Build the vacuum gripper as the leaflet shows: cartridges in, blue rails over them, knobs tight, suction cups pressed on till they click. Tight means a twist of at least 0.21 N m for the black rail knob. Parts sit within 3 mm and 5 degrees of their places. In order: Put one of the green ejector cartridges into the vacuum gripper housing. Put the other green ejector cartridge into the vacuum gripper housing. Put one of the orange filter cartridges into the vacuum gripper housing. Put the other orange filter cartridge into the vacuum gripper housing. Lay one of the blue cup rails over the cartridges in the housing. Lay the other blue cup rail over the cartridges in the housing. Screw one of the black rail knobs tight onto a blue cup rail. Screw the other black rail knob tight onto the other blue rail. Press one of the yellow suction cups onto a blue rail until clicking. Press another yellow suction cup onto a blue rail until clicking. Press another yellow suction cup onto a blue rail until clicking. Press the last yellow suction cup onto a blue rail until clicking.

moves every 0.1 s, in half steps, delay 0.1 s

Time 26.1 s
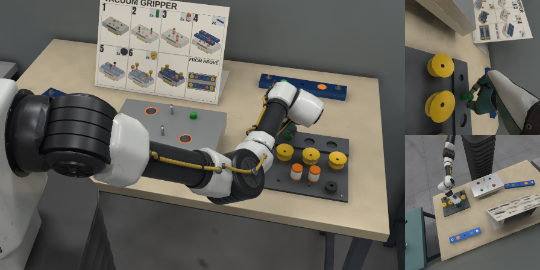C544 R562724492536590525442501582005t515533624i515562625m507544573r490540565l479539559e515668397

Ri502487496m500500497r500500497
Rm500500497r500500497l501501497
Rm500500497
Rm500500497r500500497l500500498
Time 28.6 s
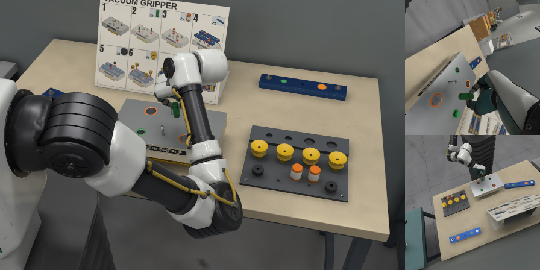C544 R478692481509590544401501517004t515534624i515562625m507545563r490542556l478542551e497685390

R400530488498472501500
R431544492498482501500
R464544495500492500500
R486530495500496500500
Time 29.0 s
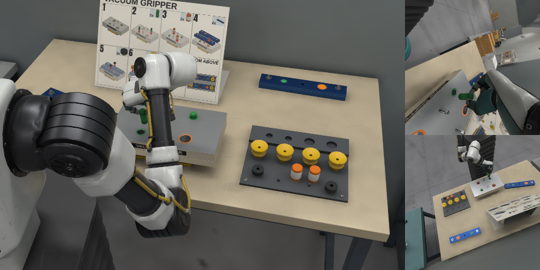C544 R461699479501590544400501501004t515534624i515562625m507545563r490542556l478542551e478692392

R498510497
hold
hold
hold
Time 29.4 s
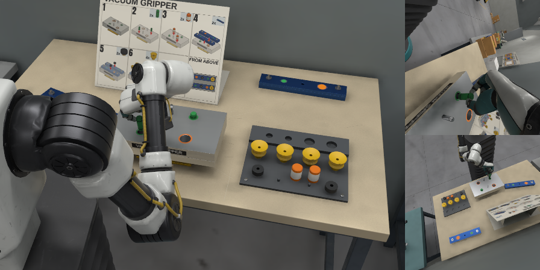C544 R460701479500590544400500499004t515534624i515562625m507545563r490542556l478542551e477693392

hold
R497498500
hold
R496500501
hold
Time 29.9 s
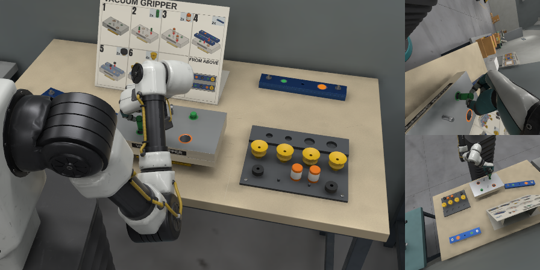C544 R460702479500590544400500500004t515534624i515562625m507545563r490542556l478542551e477693392

hold
hold
R499498498
R500502500501500504500
R500506500502500509500
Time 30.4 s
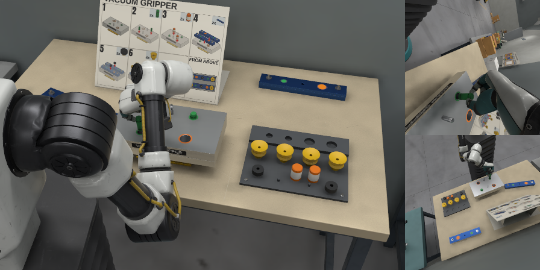C544 R460702479500590544400500500004t515534624i515562625m507545563r490542556l478542551e477693391

R500510500503500510500
R499510498
R499510498
R496510498
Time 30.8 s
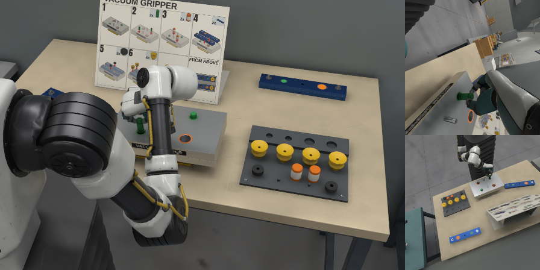C544 R460704479495589545400495500004t515534624i515562625m507545563r490542556l478542551e481693389

R497512500
R497510500
R499510498
R499510498
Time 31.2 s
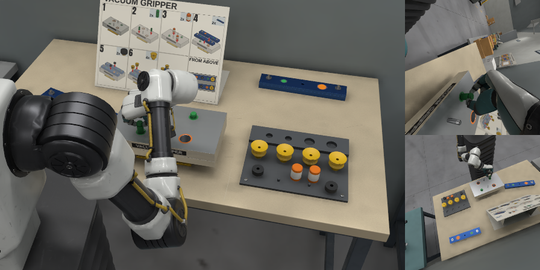C544 R460706479495589545400495500004t515534624i515562625m507545563r490542556l478542551e480693388

R497510500
R497510500
R497510500
R497510500
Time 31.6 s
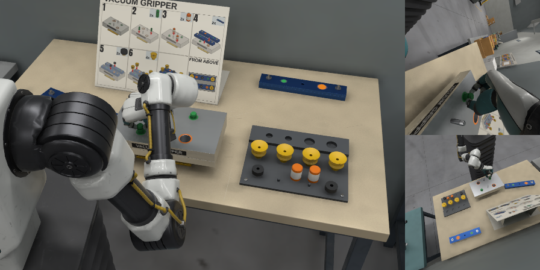C544 R460709479495589545400495499004t515534624i515562625m507545563r490542556l478542551e479693387

R497510500
R497510500
R499510498
Rt503512496i502486495r500501500
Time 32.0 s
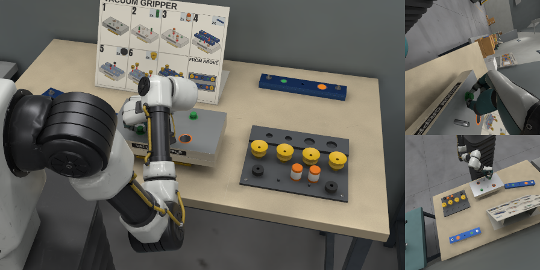C544 R460711479495589546400495500004t514534624i515562625m507545563r490542556l478542551e479694387

R498496501
hold
hold
hold
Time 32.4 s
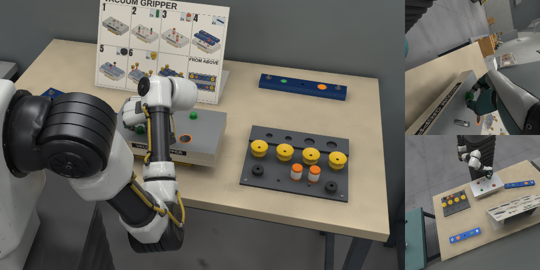C544 R460711479495589546400495500004t515534624i515561625m507545563r490543556l478542551e479694387

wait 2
Rt502508498i501491497
Rt500502500i500498500
Rt500498500i500501500
Rt500497500i500503500
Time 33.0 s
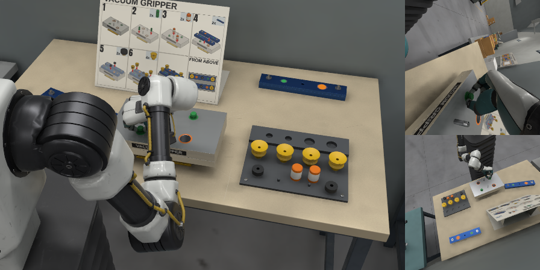C544 R460711479495589545400495500006t514533624i515562625m507545563r490543556l478542551e479694387

Rt500493500i500505500m500500501r500500501l500500501
Rt501492500i500506500m500498504r500499502l500498504
Rt501492500i500504500m500497505r500498506l500499503
Rt502494501m499498508r500499504l500499504
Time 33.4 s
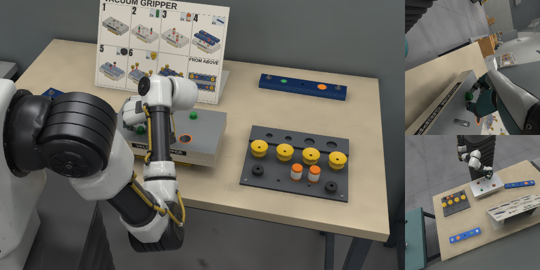C544 R460711479495589545400495500014t514527624i515568625m507544565r490542558l478541553e479694387

Rt502495501m499500506l501500503
Rm500500503r500500502l500500503
R497494500m500500502l500500502
R497478500m500501502r500500502l500500502
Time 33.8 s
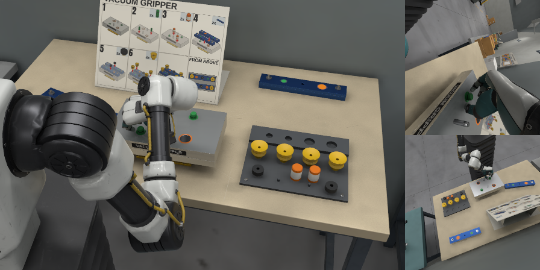C544 R460711479495589546400495500018t514523624i515569625m506543572r490541562l478540557e479694387

R500456500498502501500t502492500i500506500m500501502r500500502
R508430501494508499500t500495500
R520418500490514497500t499498500r500500502l501499501
R534428499485522497500r500499502
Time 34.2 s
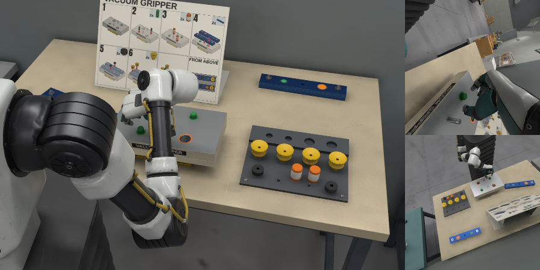C544 R462699479498590543400496504027t516517625i515575625m506543574r490541565l478540559e483691391

R546450497482530496500
R552474498479534496500
R554490499479536496500
R553498497481536495500
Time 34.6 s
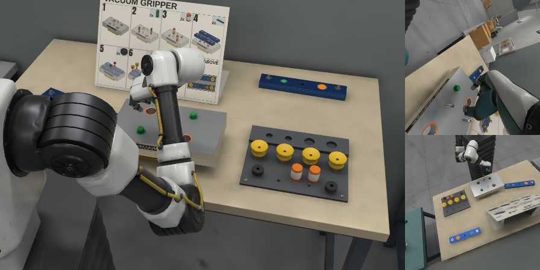C544 R471693478507595532403499523027t515518625i515575625m506543574r490540566l479539559e491687394

R555504496481538495500
R555508493482538493500
R555512493482538493500
R557512492484538492500
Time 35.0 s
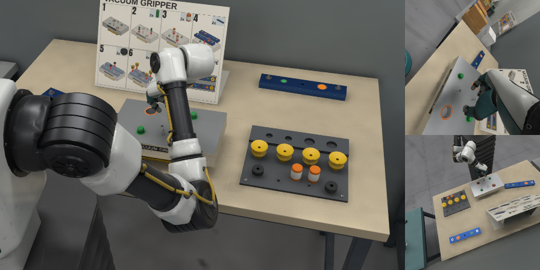C544 R482695477516597516412507546027t515518625i515575625m506543574r490540566l479539559e497685392

R557514492485538494500
R558514491487538493500
R558516491487538493500
R560518489488538491500
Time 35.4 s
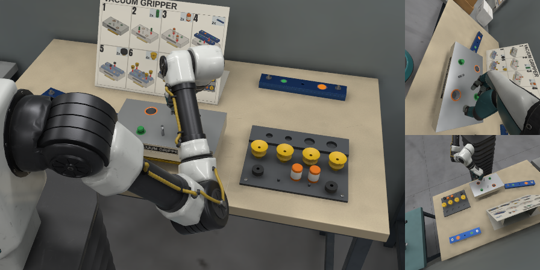C544 R494698475522597501427516566027t515518625i515575625m506543574r490540566l479539559e501683390

R560518489490538493500
R561518488491540492500
R561516488493540490500
R563516487493540490500
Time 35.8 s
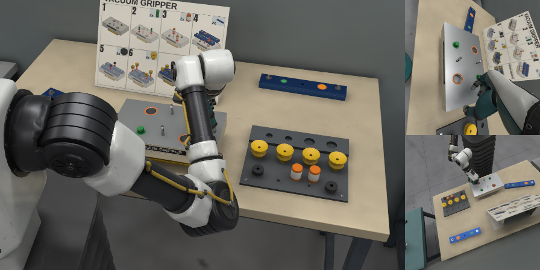C544 R507702472525596488447524581027t515518625i515575625m506543574r490540566l479539559e505681387

R563516487495540491500
R565516486497540490500
R562516485497540490500
R563514484499540488500
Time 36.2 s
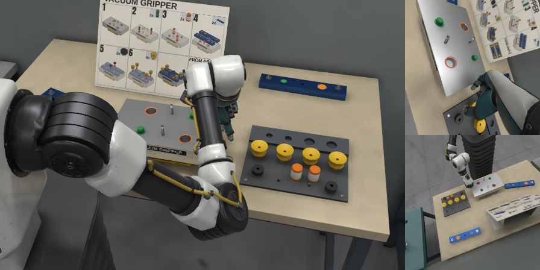C544 R520706469526594478472529591027t515518625i515575625m506543574r490540566l479539559e509678384

R565514486499540488500
R566514484500540487500
R566514484502538486500
R567512482505538486500
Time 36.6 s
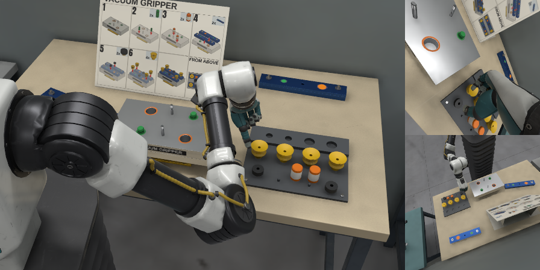C544 R533709466526592470500531595027t515518625i515575625m506543574r490540566l479539559e512677381

R568510483505538486500
R568510483506538485500
R568510483506538485500
R568510480508538484500
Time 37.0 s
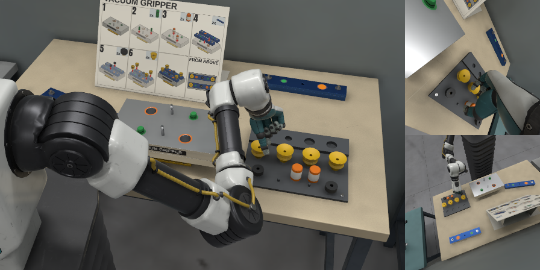C544 R546712463526591466527527592027t515518625i515575625m506543574r490540566l479539559e515675379

R568508480509538483500
R568508480511536481500
R569508482514534482500
R571510481514534482500
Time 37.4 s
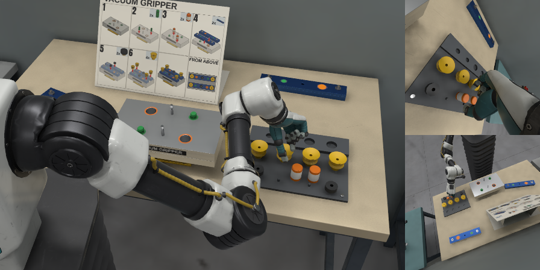C544 R562715459527590466555515582027t515518625i515575625m506543574r490540566l479539559e516674377

R564510481514530482500
R553512484512526483500
R539514488510518487500
R518512494507510492500
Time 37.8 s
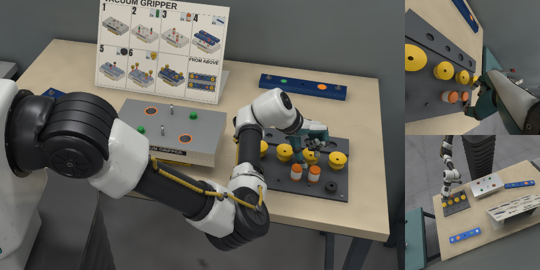C544 R573717456530590468569503572027t515518625i515575625m506543574r490540566l479539559e516674377

R505506496
R499502498
hold
hold
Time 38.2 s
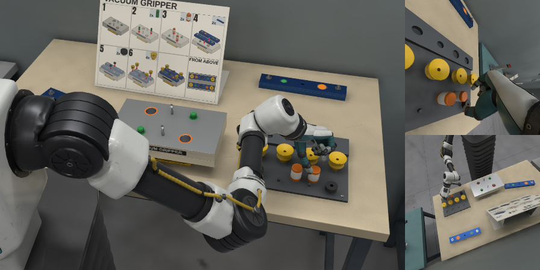C544 R575719455531590469571500571027t515518625i515575625m506543574r490540566l479539559e515674377

hold
hold
hold
R497494500
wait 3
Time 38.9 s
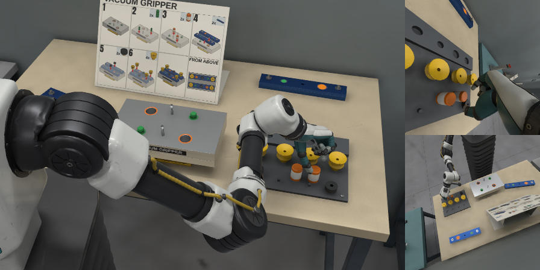C544 R575719455531590469571500571027t515518625i515575625m506543574r490540566l479539559e515674377

R498504501
R497514502t500506500i500495500
R496522501
R496524501t500506500i500495500
R497518500t500505500i500495500
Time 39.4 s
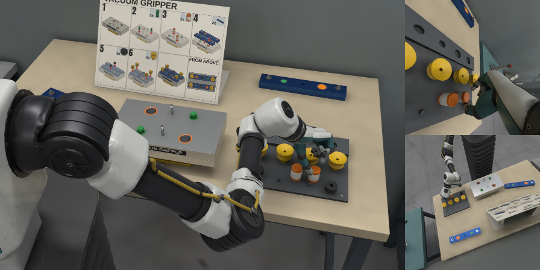C544 R574722455531590469571500571020t515523625i515571625m506543574r490540566l479539559e513676378

R499508498499500498500t500504500i500495500
R499502498t500505500i500495500
Rt500505500i500495500
Rt500505499i500495499
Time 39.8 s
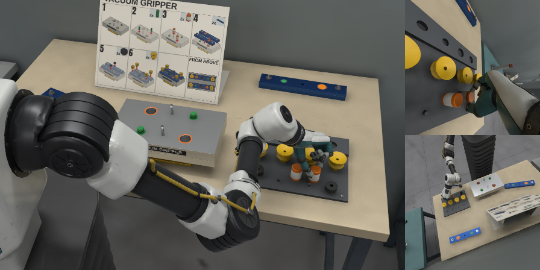C544 R574724456532589468571500571013t515527625i515567626m506543574r490540566l479539559e512677378

Rt501510497i501490497m500500497r500500497l500500498
Rt501514495i502486495
Rm500500497r500500497l501500497
Rt501515496i502486496m500500497r500500497
R497496500m500500497l501501498
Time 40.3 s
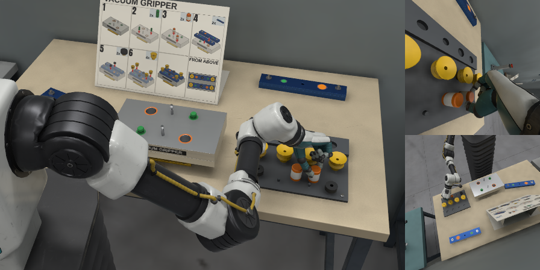C544 R574724455532589468571500571012t515528624i515565625m507544570r491540562l479539556e512677378

Rm500500497r500500497l500500498
hold
Rm500500497r500500497l500500498
R497488500
R497474500m500500497r499501498l500501498
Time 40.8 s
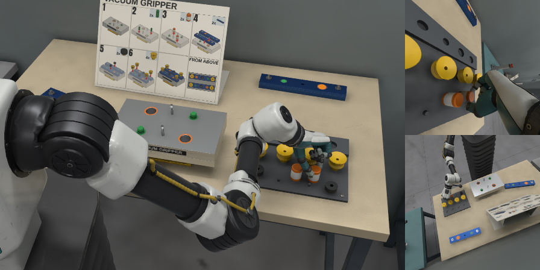C544 R574724455532589468571500571011t515528624i515566625m507544566r491540559l479540553e512677378

R496450501500498500500
R490422503500494500500
R476402508500486500500m500501499r500501499l500501499
R458398514500474500500
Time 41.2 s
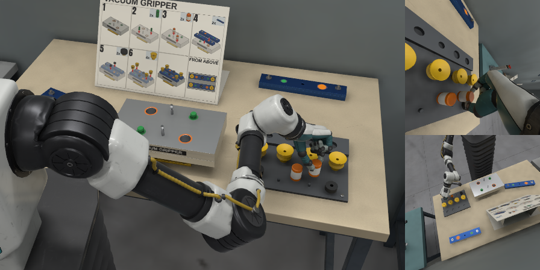C544 R573711456533589470568500574012t515528624i515566625m507544564r490541557l478541552e518671375

R442408519500466500500
R434422523500462500500r500501499
R431438525498460501500
R431452525498458501500
